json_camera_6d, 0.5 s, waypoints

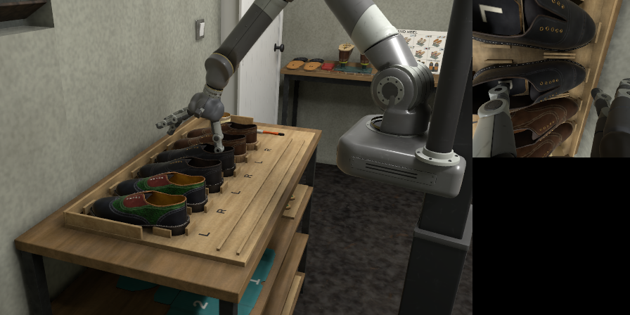R -136 -53 1495, -34 82 46, -89 -44 14, 152, tips 0 -93 176, 30 123 158, 0 90 178, -30 125 157. Base. Camera 641, 2 -92 -39
{"arm": {"position": [-0.136, -0.053, 1.495], "rotation": [-0.319, 0.357, -0.878, -0.886, -0.440, 0.144], "gripper": 0.152, "thumb": [0.000, -0.093, 0.176], "index": [0.030, 0.123, 0.158], "middle": [0.000, 0.090, 0.178], "ring": [-0.030, 0.125, 0.157]}, "base": [0.000, 0.000, 0.000]}

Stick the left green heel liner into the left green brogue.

{"arm": {"position": [-0.137, -0.044, 1.499], "rotation": [-0.320, 0.358, -0.877, -0.886, -0.442, 0.143], "gripper": 0.152, "thumb": [0.000, -0.093, 0.176], "index": [0.030, 0.124, 0.157], "middle": [0.000, 0.090, 0.178], "ring": [-0.030, 0.124, 0.157]}, "base": [0.000, 0.000, 0.000]}
